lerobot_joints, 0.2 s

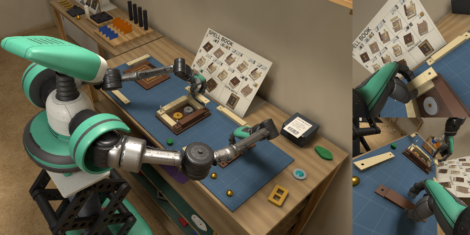R joints 84 49 -82 48 122 -85 -94, 565 -353 52, 0 0 -100, 1 100 0, 36, tips 15 22 125, 24 72 126, 6 72 125, -10 40 66, -21 39 59. L joints 68 5 -52 72 22 -85 46, 633 -13 100, -1 2 -100, -100 0 1, 26, tips 15 -26 124, 24 -67 125, 6 -67 125, -10 -40 63, -21 -39 57. Torso joints 257. Base. Camera -193 -859 1081, 46 56 -70, 77 -63 0
{"right_j1.pos": 84.1, "right_j2.pos": 48.6, "right_j3.pos": -81.7, "right_j4.pos": 47.5, "right_j5.pos": 122.0, "right_j6.pos": -85.2, "right_j7.pos": -94.4, "right_grip.pos": 37, "right_thumb_x.pos": 14.7, "right_thumb_y.pos": 21.6, "right_thumb_z.pos": 124.6, "right_index_x.pos": 24.2, "right_index_y.pos": 72.1, "right_index_z.pos": 125.5, "right_middle_x.pos": 6.2, "right_middle_y.pos": 72.4, "right_middle_z.pos": 125.1, "right_ring_x.pos": -9.5, "right_ring_y.pos": 40.3, "right_ring_z.pos": 66.1, "right_little_x.pos": -21.4, "right_little_y.pos": 39.3, "right_little_z.pos": 59.2, "left_j1.pos": 67.7, "left_j2.pos": 4.9, "left_j3.pos": -51.5, "left_j4.pos": 71.8, "left_j5.pos": 21.6, "left_j6.pos": -85.2, "left_j7.pos": 45.5, "left_grip.pos": 27, "left_thumb_x.pos": 15.0, "left_thumb_y.pos": -26.0, "left_thumb_z.pos": 124.2, "left_index_x.pos": 24.1, "left_index_y.pos": -66.5, "left_index_z.pos": 125.1, "left_middle_x.pos": 6.2, "left_middle_y.pos": -67.3, "left_middle_z.pos": 125.5, "left_ring_x.pos": -9.8, "left_ring_y.pos": -40.1, "left_ring_z.pos": 63.4, "left_little_x.pos": -20.9, "left_little_y.pos": -39.4, "left_little_z.pos": 57.3, "t1.pos": 257.5, "forward.pos": 0.0, "left.pos": 0.0, "turn_left.pos": 0.0}

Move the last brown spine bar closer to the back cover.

{"right_j1.pos": 84.0, "right_j2.pos": 48.5, "right_j3.pos": -81.7, "right_j4.pos": 47.4, "right_j5.pos": 121.9, "right_j6.pos": -85.1, "right_j7.pos": -94.5, "right_grip.pos": 38, "right_thumb_x.pos": 14.8, "right_thumb_y.pos": 20.9, "right_thumb_z.pos": 124.7, "right_index_x.pos": 24.1, "right_index_y.pos": 71.3, "right_index_z.pos": 125.5, "right_middle_x.pos": 6.2, "right_middle_y.pos": 71.7, "right_middle_z.pos": 125.0, "right_ring_x.pos": -9.5, "right_ring_y.pos": 40.4, "right_ring_z.pos": 66.3, "right_little_x.pos": -21.3, "right_little_y.pos": 39.3, "right_little_z.pos": 59.3, "left_j1.pos": 67.6, "left_j2.pos": 5.0, "left_j3.pos": -51.5, "left_j4.pos": 72.0, "left_j5.pos": 21.5, "left_j6.pos": -85.3, "left_j7.pos": 45.7, "left_grip.pos": 24, "left_thumb_x.pos": 15.0, "left_thumb_y.pos": -27.1, "left_thumb_z.pos": 124.3, "left_index_x.pos": 23.7, "left_index_y.pos": -65.6, "left_index_z.pos": 125.5, "left_middle_x.pos": 6.2, "left_middle_y.pos": -67.4, "left_middle_z.pos": 125.2, "left_ring_x.pos": -9.9, "left_ring_y.pos": -40.3, "left_ring_z.pos": 63.6, "left_little_x.pos": -20.6, "left_little_y.pos": -39.4, "left_little_z.pos": 57.3, "t1.pos": 257.5, "forward.pos": -0.1, "left.pos": -0.1, "turn_left.pos": 0.0}
